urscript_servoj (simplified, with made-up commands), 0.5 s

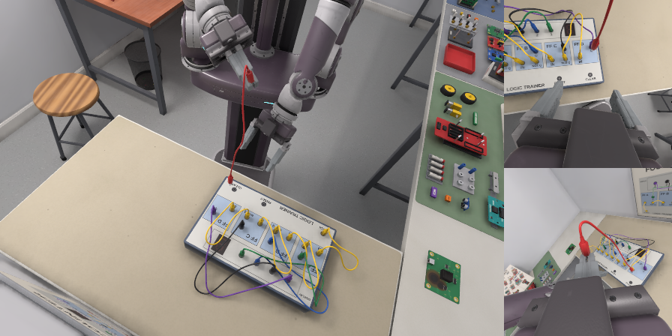R joints -16 -16 3 132 93 30 -82, 396 20 422, 61 69 -40, 56 -73 -39, 3. L joints -14 -17 46 121 104 11 -120, 389 68 174, 48 -31 -82, -53 -85 0, 90. Torso joints 727. Base. Camera 860 64 806, -56 0 -83, -19 97 12
right: servoj([-0.2720, -0.2797, 0.0516, 2.3051, 1.6147, 0.5205, -1.4363])
right: rq_move(248)
left: servoj([-0.2362, -0.3053, 0.8053, 2.1048, 1.8162, 0.1905, -2.0865])
left: rq_move(10)
set_torso([0.727])
set_base([0.000, 0.000, 0.0000])

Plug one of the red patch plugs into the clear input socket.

right: rq_move(255)
set_base([0.000, 0.000, -0.0002])
